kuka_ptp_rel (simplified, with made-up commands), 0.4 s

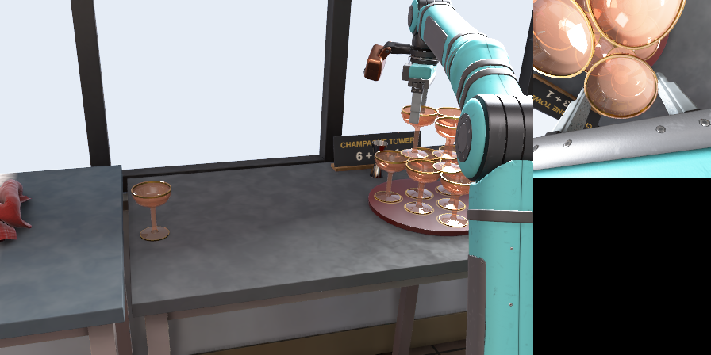R joints 40 19 64 0 96 -70, 663 -501 243, 0 0 -100, -50 86 0, 85. Camera -122 536 600, 74 -55 -39, -59 -80 1

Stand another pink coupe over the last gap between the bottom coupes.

PTP_REL {A1 0.05, A2 -0.06, A3 0.60, A4 0.00, A5 -0.54, A6 -0.05}
GRIP(79.8)
